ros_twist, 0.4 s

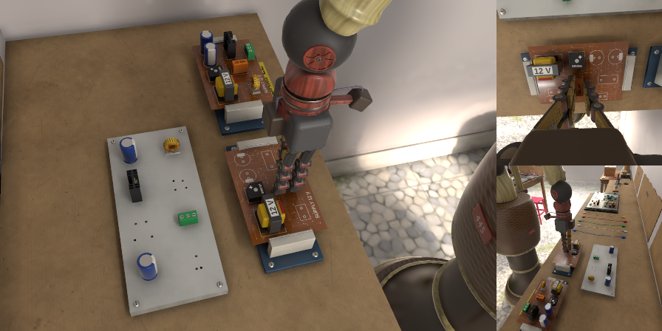R 517 -71 68, 1 -1 -100, 21 -98 1, 13. Camera 638 355 676, -8 -59 -80, -100 5 7

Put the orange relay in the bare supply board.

twist: {linear: {x: 0.000, y: 0.000, z: -0.005}, angular: {x: 0.00, y: 0.00, z: 0.02}}
gripper: {position: 0.028}
